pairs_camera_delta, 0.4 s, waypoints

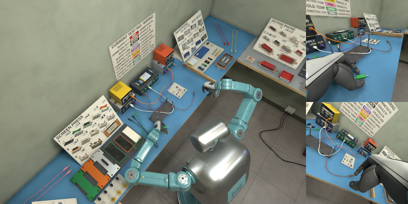R 384 -63 1514, -2 55 83, -60 -67 43, 11, tips 15 28 124, 15 65 125, 7 44 74. L 91 193 1601, 59 24 77, 33 80 -50, 11, tips 15 -28 124, 15 -65 125, 7 -44 74. Base. Camera 1474, -1 -53 -85

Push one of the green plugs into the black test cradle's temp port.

R: position x=+0 y=+0 z=+0 grip=+1 thumb thumb_x=+0 thumb_y=+0 thumb_z=+0 index index_x=+0 index_y=+1 index_z=+0 middle middle_x=+0 middle_y=+0 middle_z=+0 | L: position x=+0 y=+0 z=+1 rotation rx=-0.1 ry=+0.0 rz=+0.0 grip=-7 thumb thumb_x=+0 thumb_y=-4 thumb_z=+0 index index_x=+0 index_y=+6 index_z=+0 middle middle_x=+0 middle_y=+0 middle_z=+0 | base forward=+0 left=+0 turn_left=+0.0
